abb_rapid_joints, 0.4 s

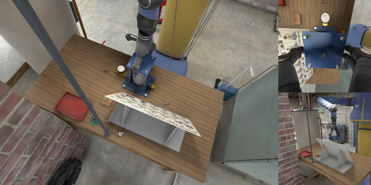R joints 99 26 -116 110 -67 -1 -6, 685 -75 221, 1 -1 -100, -100 3 -1, 126, tips 0 -76 177, 15 73 178, -15 73 178. Torso joints 882. Base. Camera 1148 64 900, -40 -11 -91, -39 92 6
MoveAbsJ [98.9,26.0,-116.0,110.0,-67.0,-0.6,-6.1], vmax, fine, tool0;
g_MoveTo 126.4;
Set_thumb [0.0,-75.6,176.5];
Set_index [15.2,73.3,177.9];
Set_middle [-15.2,73.3,178.1];
Set_torso [881.8];
Set_base [0.0,0.0,0.0];

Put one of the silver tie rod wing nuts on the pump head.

MoveAbsJ [100.9,26.5,-114.5,111.1,-68.7,1.4,-5.4], vmax, fine, tool0;
Set_thumb [0.0,-75.5,176.6];
Set_index [15.2,74.1,177.8];
Set_middle [-15.2,73.7,178.0];
